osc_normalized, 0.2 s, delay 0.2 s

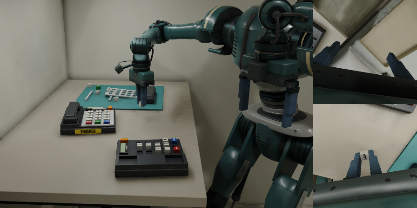R 346 -314 79, -1 1 -100, 0 -100 -1, 19. L 397 309 238, 0 0 -100, 0 100 0, 110. Base. Camera 980 802 497, -50 -80 -32, -85 53 1

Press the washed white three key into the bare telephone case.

[0.180, 0.288, -0.002, -0.003, 0.007, -0.190, 1.00, 0.000, 0.000, 0.000, 0.000, 0.000, 0.000, -1.00, 0.000, 0.000, 0.000]
